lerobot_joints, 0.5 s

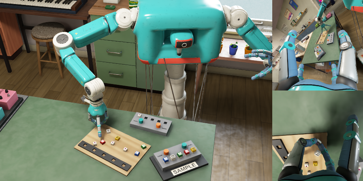R joints 41 74 -57 106 76 -75 -57, 403 -403 35, 0 0 -100, -12 99 0, 9, tips 0 -11 123, 90 0 114, 0 11 123, -88 0 116. L joints 14 42 22 115 -61 88 -130, 369 284 322, 15 -97 -21, -99 -16 3, 126, tips 0 73 123, 73 0 123, 0 -73 123, -73 0 123. Torso joints 466. Base. Camera 1543 -213 1125, -79 -1 -62, 1 100 -2
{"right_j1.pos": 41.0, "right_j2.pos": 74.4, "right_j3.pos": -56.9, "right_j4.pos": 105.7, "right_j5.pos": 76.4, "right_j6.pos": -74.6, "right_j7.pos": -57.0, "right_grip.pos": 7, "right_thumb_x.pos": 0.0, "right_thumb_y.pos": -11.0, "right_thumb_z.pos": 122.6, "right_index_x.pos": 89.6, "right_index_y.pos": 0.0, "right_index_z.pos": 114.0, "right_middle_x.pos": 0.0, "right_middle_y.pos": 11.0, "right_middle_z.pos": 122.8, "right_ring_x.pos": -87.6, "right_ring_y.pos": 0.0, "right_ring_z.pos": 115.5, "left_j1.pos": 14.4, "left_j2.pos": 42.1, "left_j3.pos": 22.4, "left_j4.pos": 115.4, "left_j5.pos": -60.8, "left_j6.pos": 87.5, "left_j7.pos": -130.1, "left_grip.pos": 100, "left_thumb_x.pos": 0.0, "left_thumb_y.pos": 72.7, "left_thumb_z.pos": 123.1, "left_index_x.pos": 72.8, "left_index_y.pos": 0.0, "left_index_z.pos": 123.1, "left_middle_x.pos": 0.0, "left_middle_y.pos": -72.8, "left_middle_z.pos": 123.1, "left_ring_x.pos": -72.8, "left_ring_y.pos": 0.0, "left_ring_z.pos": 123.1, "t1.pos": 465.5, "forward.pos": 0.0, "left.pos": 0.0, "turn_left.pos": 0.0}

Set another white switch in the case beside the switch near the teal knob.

{"right_j1.pos": 46.2, "right_j2.pos": 69.3, "right_j3.pos": -55.8, "right_j4.pos": 116.1, "right_j5.pos": 75.3, "right_j6.pos": -83.8, "right_j7.pos": -31.8, "right_grip.pos": 0, "right_thumb_x.pos": 0.0, "right_thumb_y.pos": -5.3, "right_thumb_z.pos": 119.7, "right_index_x.pos": 80.3, "right_index_y.pos": 0.0, "right_index_z.pos": 119.9, "right_middle_x.pos": 0.0, "right_middle_y.pos": 1.4, "right_middle_z.pos": 118.1, "right_ring_x.pos": -80.9, "right_ring_y.pos": 0.0, "right_ring_z.pos": 119.4, "left_j1.pos": 14.4, "left_j2.pos": 42.1, "left_j3.pos": 22.4, "left_j4.pos": 115.4, "left_j5.pos": -60.8, "left_j6.pos": 87.5, "left_j7.pos": -130.1, "left_grip.pos": 100, "left_thumb_x.pos": 0.0, "left_thumb_y.pos": 72.7, "left_thumb_z.pos": 123.1, "left_index_x.pos": 72.8, "left_index_y.pos": 0.0, "left_index_z.pos": 123.1, "left_middle_x.pos": 0.0, "left_middle_y.pos": -72.8, "left_middle_z.pos": 123.1, "left_ring_x.pos": -72.8, "left_ring_y.pos": 0.0, "left_ring_z.pos": 123.1, "t1.pos": 465.5, "forward.pos": 0.0, "left.pos": 0.0, "turn_left.pos": 0.0}
